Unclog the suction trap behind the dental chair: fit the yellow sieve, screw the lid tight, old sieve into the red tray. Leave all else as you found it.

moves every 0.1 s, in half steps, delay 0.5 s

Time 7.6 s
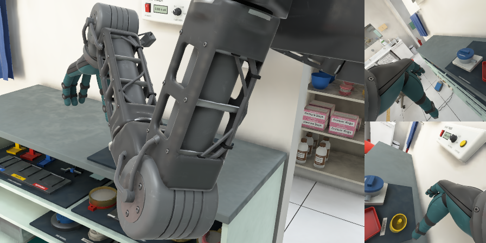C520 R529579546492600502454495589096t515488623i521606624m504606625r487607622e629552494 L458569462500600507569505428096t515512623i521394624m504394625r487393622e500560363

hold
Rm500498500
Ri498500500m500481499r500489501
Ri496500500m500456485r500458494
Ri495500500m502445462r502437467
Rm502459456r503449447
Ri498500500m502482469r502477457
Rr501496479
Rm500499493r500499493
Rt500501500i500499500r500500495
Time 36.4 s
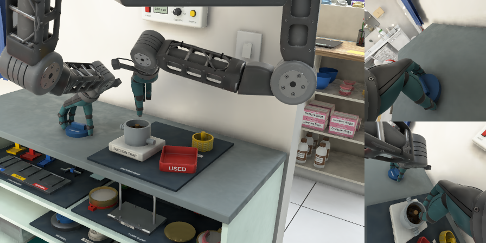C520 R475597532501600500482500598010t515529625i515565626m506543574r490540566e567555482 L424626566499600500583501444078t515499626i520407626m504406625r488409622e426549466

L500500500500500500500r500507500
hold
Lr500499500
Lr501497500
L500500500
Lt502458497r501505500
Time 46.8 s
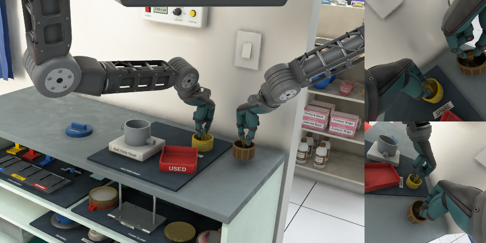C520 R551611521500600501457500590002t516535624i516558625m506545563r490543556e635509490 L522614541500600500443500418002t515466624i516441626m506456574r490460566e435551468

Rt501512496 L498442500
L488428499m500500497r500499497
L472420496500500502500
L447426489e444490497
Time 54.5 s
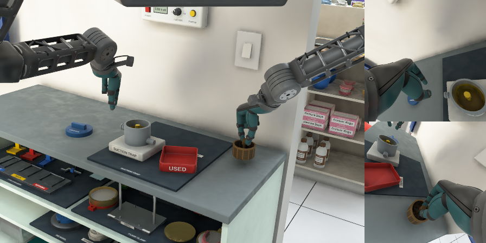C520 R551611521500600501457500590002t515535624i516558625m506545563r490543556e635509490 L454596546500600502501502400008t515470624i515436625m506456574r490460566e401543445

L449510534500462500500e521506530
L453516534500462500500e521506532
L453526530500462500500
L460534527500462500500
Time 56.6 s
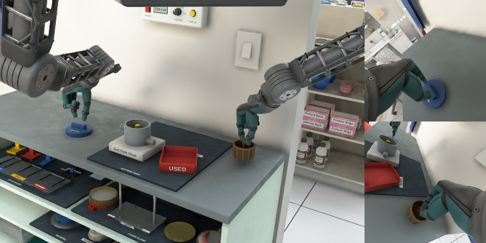C520 R551611521500600501457500590002t515535624i516558625m506545563r490543556e635509490 L424615566500600500583500444018t515476626i515429627m506457581r490461569e424550463

Lr500493498
hold
L500508502500498500500m500499500
L500524502
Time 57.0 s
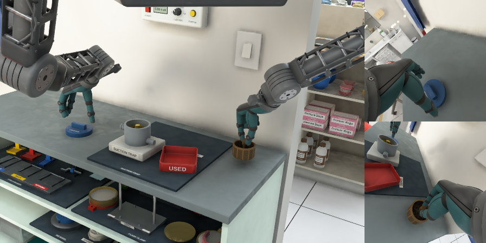C520 R551611521500600501457500590002t515535624i516558625m506545563r490543556e635509490 L424615566500600500583500444096t515511623i521395625m504403626r487404624e424550463

L502538504
L502542502
L500538500
L500530500
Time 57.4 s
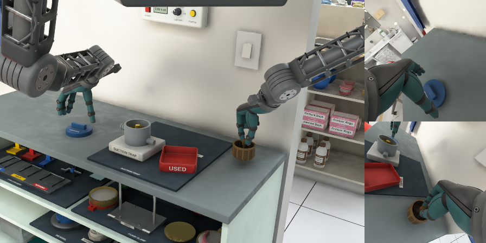C520 R551611521500600501457500590002t515535624i516558625m506545563r490543556e635509490 L424615566500600500583500444096t515512623i521394624m504394625r488394622e424550463

L500520500
hold
L500502498
hold
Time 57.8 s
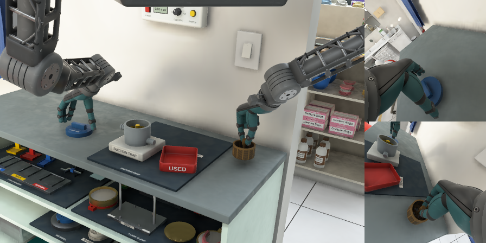C520 R551611521500600501457500590002t515535624i516558625m506545563r490543556e635509490 L425623566500600500583500445096t515512623i521394624m504394625r488394622e426550465

hold
Lt500489501i500511501m500512500r500512500
hold
Lt500486501i500513500m500512500r500512500
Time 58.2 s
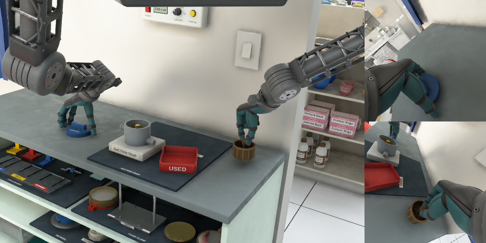C520 R551611521500600501457500590002t515535624i516558625m506545563r490543556e635509490 L425626566500600500583500445096t515512623i521394624m504394625r488394622e427550466

Lt500488500i500511500m500512500r500512500
Lt500491501i500504501m500502500r500504500
Lt501471500i499512501m500506500
Lt502453495i499522500m500511499r500501500
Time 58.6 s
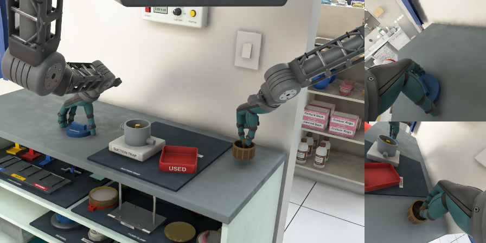C520 R551611521500600501457500590002t515535624i516558625m506545563r490543556e635509490 L425626566500600500583500445090t515506624i521401626m504400625r488400622e427550466

Lt502450492i499527499m500515499r500507500
L500492502t502451491i499529499m501517499
L500480502r501508500e488498499
L500462500
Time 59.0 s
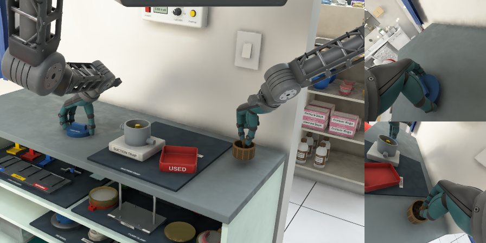C520 R551611521500600501457500590002t515535624i516558625m506545563r490543556e635509490 L425626566500600500583500445080t516502624i521407626m504406625r488410622e427550466

L498442500500498500500t501452491
L506424497498496500500
L515410493498492500500
L530410483500490500500
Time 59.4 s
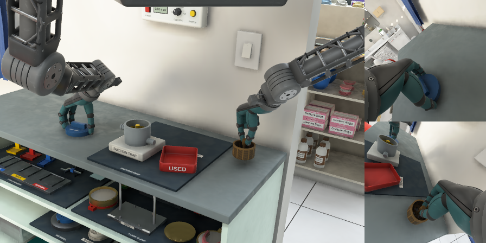C520 R551611521500600501457500590002t515535624i516558625m506545563r490543556e635509490 L425625566500600500583500445077t517498625i521407626m504405625r487410622e427550466

L549422468500490500500
L570444456500490500500t500452490m501518498e520510480
L583466449500490500500e528510480
L585484443498490502500
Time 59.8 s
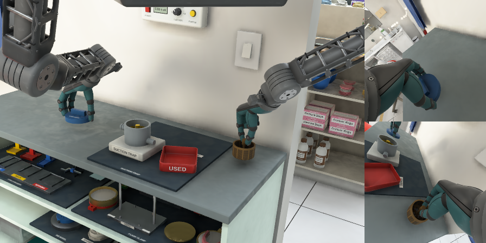C520 R551611521500600501457500590002t515535624i516558625m506545563r490543556e635509490 L425612566500600500584500446077t517498625i522406626m504405625r487410622e424550464

L589492442498490500500
L589494442500490500500
L589496444500490500500
L585498443498490500500t499451491m501517499r501508500
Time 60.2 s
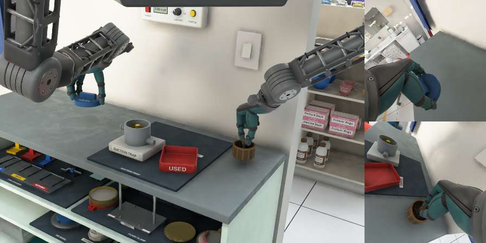C520 R551611521500600500457500590002t515535624i516558625m506545563r490543556e635509490 L437597558500600501588500453077t517498625i522407626m504405625r487410622e426551460

L583496447e540506481
L572502454500498500500e530504483
L555516465
L536526475
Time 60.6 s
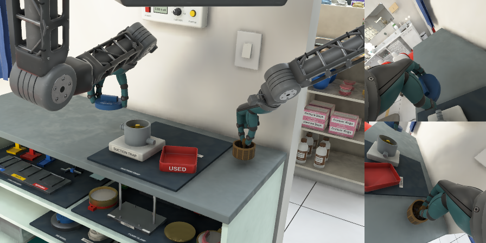C520 R551611521500600501457500590002t515535624i516558625m506545563r490543556e635509490 L455595546500600501591500460077t516498624i522407626m504405625r487410622e435554455

L519528488
L507522495
Rt503512497 L502512498
hold
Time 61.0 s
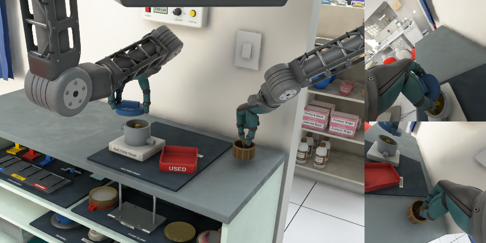C520 R551611521500600501457500590002t515535624i516558625m506545563r490543556e635509490 L471595536500600500593500463077t515498624i522407626m504405625r487410622e444555450

hold
hold
L500506502
L500512504502500500500t502451491
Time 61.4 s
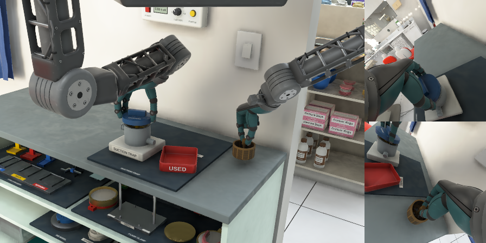C520 R551611521500600501457500590002t515535624i516558625m506545563r490543556e635509490 L475600533500600500593500463077t515498624i522407626m504405625r487410622e447555448

Rt501512496 L500510504
L500508502
L500506500
L500506500
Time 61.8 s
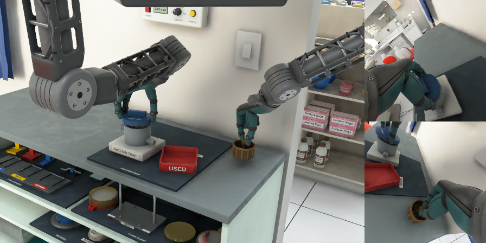C520 R551611521500600501457500590002t516535625i516558626m506545563r490543556e635509490 L475601533500600500593500463077t515498624i522407626m504405625r487410622e447555448

L500508500
L500508500
hold
hold
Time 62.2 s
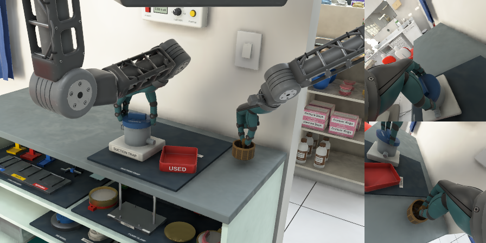C520 R551611521500600501457500590002t516535625i516558626m506545563r490543556e635509490 L475603534500600501593500463077t515498624i522407626m504405625r487410622e447555448

hold
L498502502
hold
L496502504
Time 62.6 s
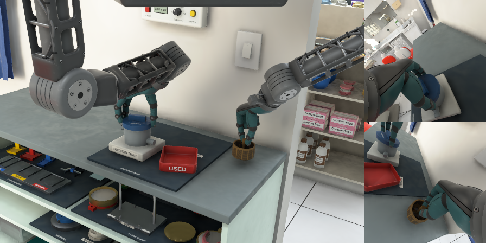C520 R551611521500600501457500590002t516535625i516558626m506545563r490543556e635509490 L475604534500600501593501463077t515498624i522408626m504405625r487410622e447555448

L496504504
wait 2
L502502500498546500500t503451491i497527498r502508500
L504502498498592500500e397494481
L504502496498614500500
L504502496498616498500
L505502494498616498500e365460502
Rt500511496 L503502492498616498500
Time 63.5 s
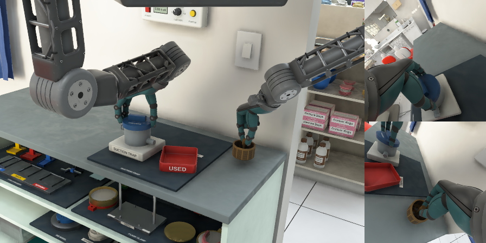C520 R551611521500600501457500590002t516535625i516558626m506545563r490543556e635509490 L475604534500600501592501461077t514499624i522408626m504406625r487410622e447555448

L501504492498616498500
L501504492496614498500e389426556
L499502492496608498500e405420576
L499502494496602498500
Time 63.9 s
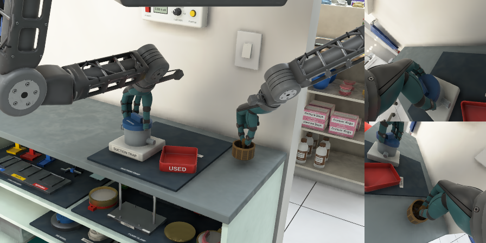C520 R551611521500600500457500590002t516535625i516558626m506545563r490543556e635509490 L476604533499600500536500407077t515499624i520408626m503406625r487410622e424553444

L497504494496594498500
L496502496496584498500
L496502496496580500500
L496502498496578500500
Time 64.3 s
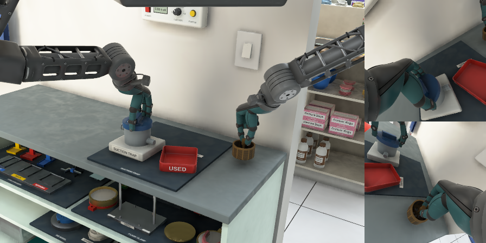C520 R551611521500600501457499590002t514535624i516558625m506545563r490543556e635509490 L476604532499600501456500410077t516499624i520408626m503406625r487410622e399540451

L494502499498578502500
L494502499498580502500
L494502499498592502500t500451491
L494502501498606502500e556496571
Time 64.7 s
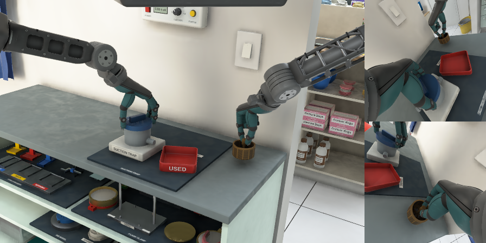C520 R551611521500600501457499590002t514535624i516558626m506545563r490543556e635509490 L475604531500600501410501456077t516499625i520408626m503406625r487410622e387525468

L494502501498614502500
L494502503500614502500
L495502506500614502500e584488572
L495502506500614502500
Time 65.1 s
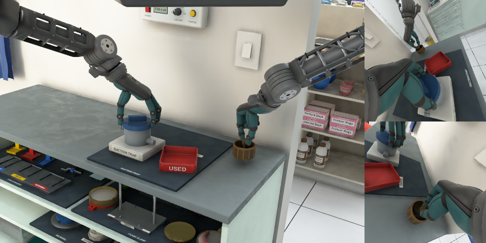C520 R551611521500600501457500590002t514535624i516558625m506545563r490543556e635509490 L474604531500600500401500513077t516499625i520407625m503406625r487410622e389517482

Rt503511497 L497500508500616502500
L499500508502614502500t499451491i499528499e578480549
L501500508502614502500e571474542
L501500508500612502500e559474533
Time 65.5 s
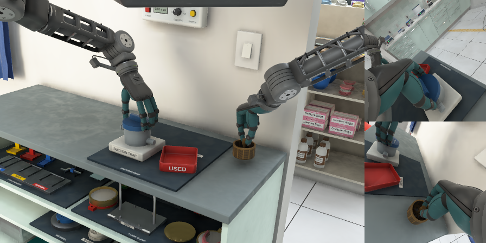C520 R551611521500600501457500590002t514535624i516558626m506545563r490543556e635509490 L473604531501600500441501581077t516499625i520408626m503406625r487410622e402517497

L501500506500578500500
L502500504500532500500
L500500502
hold
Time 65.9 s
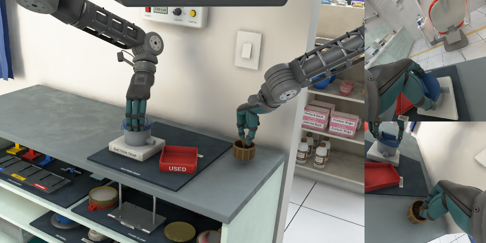C520 R551611521500600501457500590002t515535624i516558625m506545563r490543556e635509490 L473605532501600500520500598077t515499624i521408626m504406625r487410622e419514509

Lt501458494i499524499m501514499r501507500
L500500502502498500500t500482500i499510501m501506500r501503500
L500500502502496500500t500501500i500499500m500499500r500499500
L500500500500494500500t500503500i500497500m500497500r500497500
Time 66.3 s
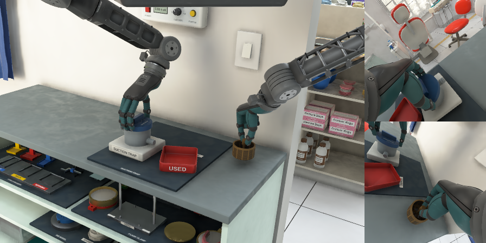C520 R551611521500600501457500590002t515535624i516558625m506545563r490543556e635509490 L473605533500600499561501579077t514498624i521408626m504405625r487409622e427510513

L500500500500488498500t500504500i500496500m500496500r500496500
L498500498500456498500t502511499i500490499m500489500r500490500
Rt501512496 L497502494500416500500i500490498m500491500r500490500
L497502492500394500500t501506499i500495499m500496500r500492500e443518469
L499500492502388500500m500501500e431514464
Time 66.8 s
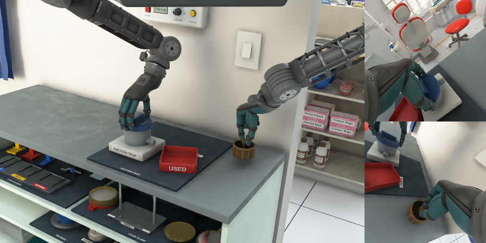C520 R551611521500600500457500590002t515535624i516558625m506545563r490543556e635509490 L473605533499600500560501580079t513500624i521406626m504404625r487408621e427510513

L501500492502386500500e422514453
L501502490500386500500e417516442
L503500492500388498500e415514434
L505500494500388498500e418510429
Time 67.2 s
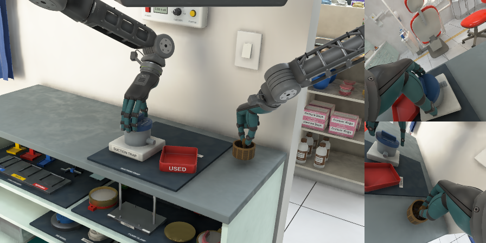C520 R551611521500600501457500590002t515535624i516558625m506545563r490543556e635509490 L473605533500600500532500595096t515510623i521396625m504394626r487399622e423513511

L507500495502386498500
L507500495502388498500
L506498497502398498500
L506500499502412498500e466518431
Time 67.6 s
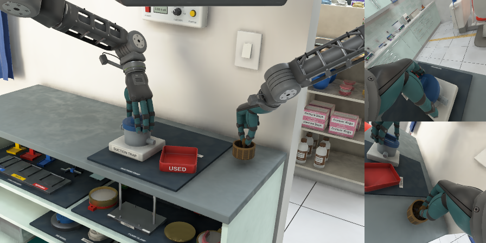C520 R551611521500600500457500590002t515535624i516558625m506545563r490543556e635509490 L473605531499600500452499588096t515511623i521397625m504395626r487395622e408516501

L508500499502420498500
L508500497500424498500e490532435
L508498501502426500500e500542432
L508500501502424500500
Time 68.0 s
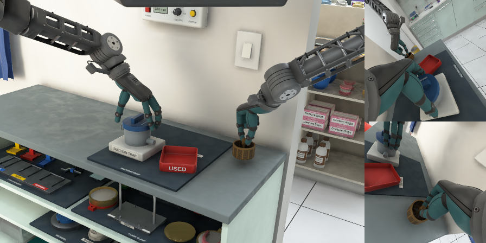C520 R551611521500600500457500590002t515535624i516558625m506545563r490543556e635509491 L474605530499600500403499525096t515511623i521397625m504395626r487395622e392518486

L508500501502416500500
L506500503502408500500
L506500505502400502500
L503500506502392502500
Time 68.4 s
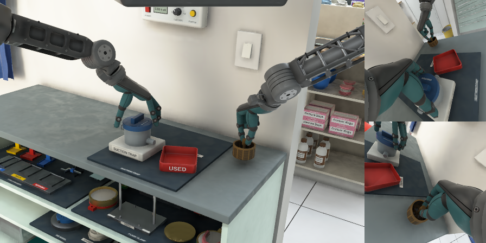C520 R551611521500600500457500590002t515535624i516558625m506545563r490543556e635509490 L475605530500600499406499465096t515511623i521397625m504395626r487395622e387522473

L503500508502388502500e609570445
L501500508502386502500e621560467
L499498508502386502500e630552483
L500498504502386504500e635540498
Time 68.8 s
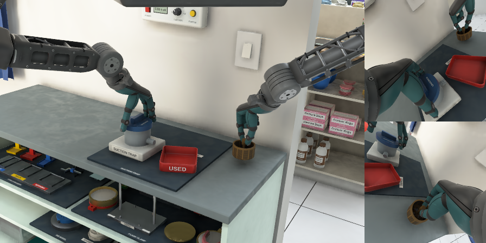C520 R551611521500600500457500590002t515535624i516558625m506545563r490543556e635509491 L476605531500600499443499418096t515511623i521397625m504395626r487395622e393535456

L500498504500386504500
L498498504500386502500
L500498502500414502500
L502498498500460504500
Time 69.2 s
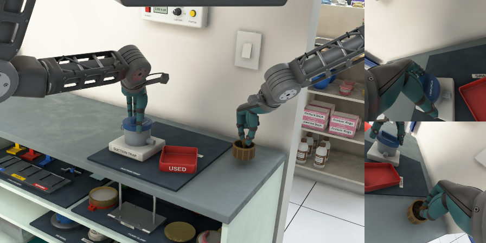C520 R551611521500600500457500590002t515535624i516558625m506545563r490543556e635509490 L475605533501600499519499402096t515511623i521397625m504395626r487395622e414549444

L500498500500490502500e509500513
L500500500
hold
hold
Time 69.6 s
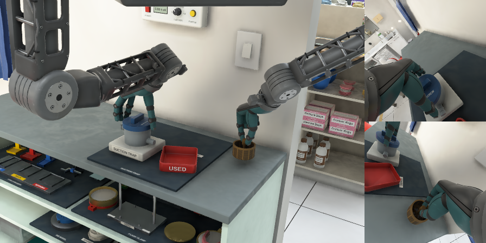C520 R551611521500600501457500590002t515535624i516558625m506545563r490543556e635509490 L474605534501600500585499447096t515511623i521397625m504395626r487395622e442555445

hold
Lt500489501i500505500m500506500r500507500
Lt500484501i500510500m500511500r500512500
Lt500486501m500511500r500512500
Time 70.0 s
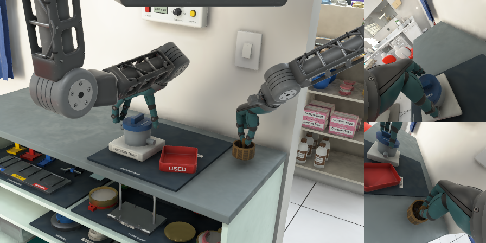C520 R551611521500600501457500590002t515535624i516558625m506545563r490543556e635509490 L474605534500600500593500464096t515511623i521397625m504395626r487395622e447555448

Lt500498500i500506498m500511499r500512500
Li500494500m500502500r500502500
Lt501478500i499507501m500504500
Lt502457496i499518501m500508500
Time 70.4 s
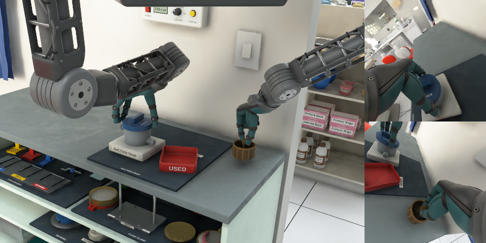C520 R551611521500600501457500590002t515535624i516558625m506545563r490543556e635509490 L474605534500600500593500464090t515505624i521402627m504399626r487399622e447555448

Lt503447490i499528499m500514499r501506500
L498498502500510502500
L498498502500550500500i499526499m501517499r501508500
L500498502500590500500
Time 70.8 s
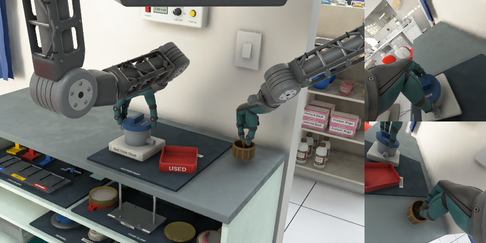C520 R551611521500600501457500590002t515535624i516558625m506545563r490543556e635509490 L474605534500600500593500464083t515503624i521403626m504406625r487410622e447555448

L500498500500612500500e371484483
L502500498500616500500
L502500498500616498500e363458506
L502500498500616498500r501505500
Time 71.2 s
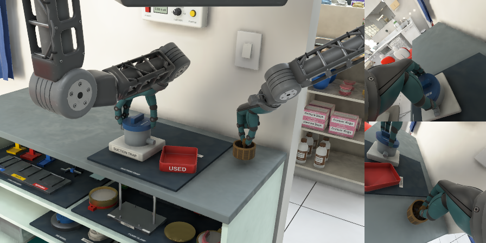C520 R551611521500600501457500590002t515535624i516558625m506545563r490543556e635509490 L475605533500600500591500458076t516497625i521406626m503405625r487409622e447555447

L502500496498616498500
L502500496498614498500e390428559
L502500496498608496500
L500500496498602496500
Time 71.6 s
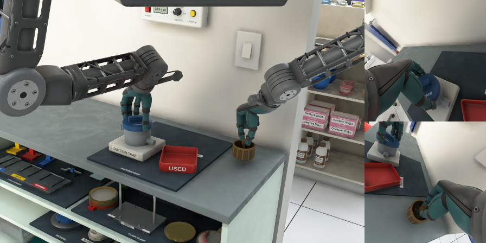C520 R551611521500600500457500590002t515535624i516558625m506545563r490543556e635509490 L476605533499600500534500406076t516498625i521407626m503406625r487410622e423552444

L500500496498592498500
L500500498498584498500t501450489r501506500
L500500498498580498500
L500500498496580498500
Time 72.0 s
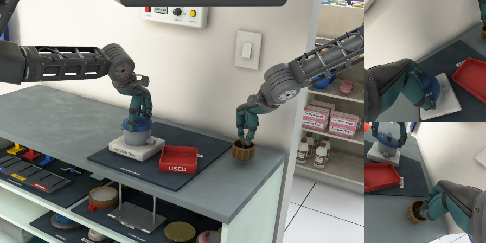C520 R551611521500600501457499590002t515535624i516558625m506545563r490543556e635509490 L476605532499600500454499411076t516498625i521407626m503406625r487410622e399540451

L500500498496582500500
L500500498498586500500
L498500498498598500500
L498500498498608500500e560496574
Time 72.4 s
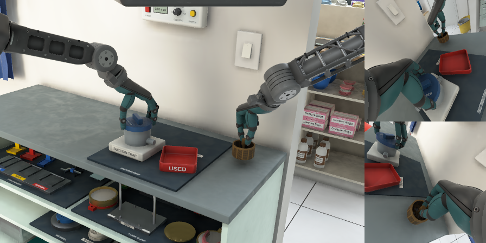C520 R551611521500600501457499590002t515535624i516558625m506545563r490543556e635509490 L475605531499600501413499451077t516498625i521407626m503406625r487410622e387525468

L500498500498614500500
L500498500498616502500
L500498500498618502500e586488574
L500498500498618502500
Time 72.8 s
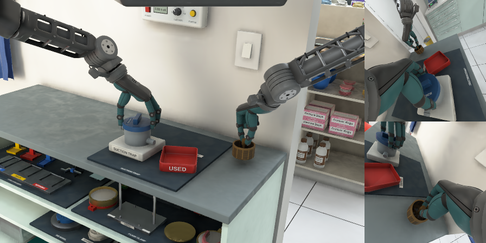C520 R551611521500600501457500590002t515535624i516558625m506545563r490543556e635509490 L474605531500600501401500515076t515498624i521407626m503405625r487410622e390518482

L500498500498618502500e583480558
L500498500498616502500
L502498502500616502500
L502498502500610502500e554474531
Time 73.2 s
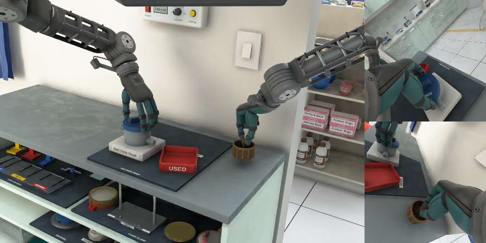C520 R551611521500600501457499590002t515535624i516558625m506545563r490543556e635509490 L474605531501600501443500582077t515498624i521407626m503406625r487410622e403518497

L500496500500572502500
Lt500450489i499526499m502516498
hold
hold
